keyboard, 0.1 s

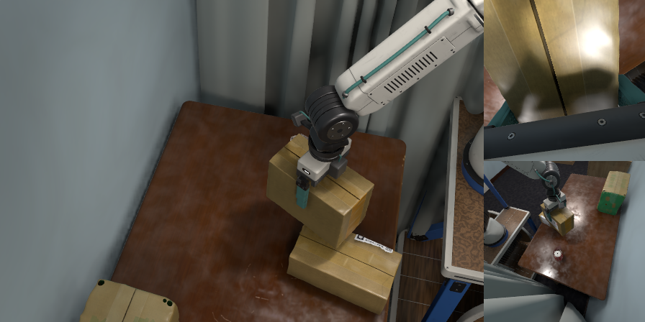R 162 1065 744, 0 100 0, 67 0 74, 102. Camera 1272, 0 80 60, 100 0 0

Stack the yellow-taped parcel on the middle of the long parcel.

> d12 f1 s19 q3 x3
